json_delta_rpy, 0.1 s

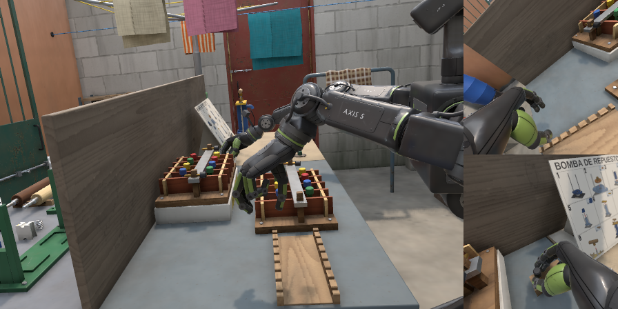R 741 -349 62, 41 57 -71, 82 -58 0, 17, tips 15 31 125, 23 63 126, 6 63 126, -10 40 66, -21 39 59. L 450 350 153, 0 0 -100, -98 -17 0, 44, tips 15 -17 125, 24 -77 126, 6 -76 125, -10 -40 66, -21 -40 59. Base. Camera 304 1047 436, 27 -93 -24, -96 -26 -9

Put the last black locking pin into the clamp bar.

{"right": {"grip": 0.00, "middle": {"middle_x": 0.0, "middle_y": -1.4, "middle_z": 0.0}}}
